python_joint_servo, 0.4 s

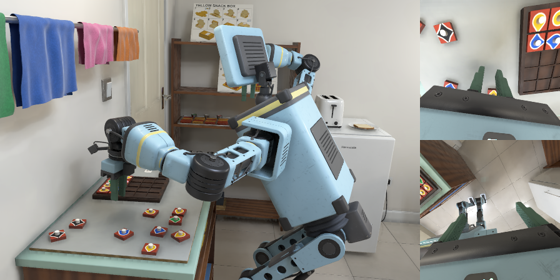R joints 38 129 34 121 144 -96 44, 311 -300 1133, 0 0 -100, 0 -100 0, 110. L joints 128 92 -81 104 92 -99 14, 412 550 932, 10 0 -100, 3 -100 0, 25. Torso joints 325. Base. Camera -266 1342 1392, 41 -87 -27, -90 -43 3
right.servo_j([0.661, 2.257, 0.586, 2.103, 2.505, -1.683, 0.774])
right.gripper.move(0.110)
left.servo_j([2.238, 1.607, -1.419, 1.821, 1.609, -1.720, 0.250])
left.gripper.move(0.025)
torso.move(0.325)
base.move(0.000, 0.000, 0.000)

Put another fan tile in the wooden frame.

left.servo_j([2.303, 1.771, -1.457, 1.731, 1.594, -1.824, -0.413])
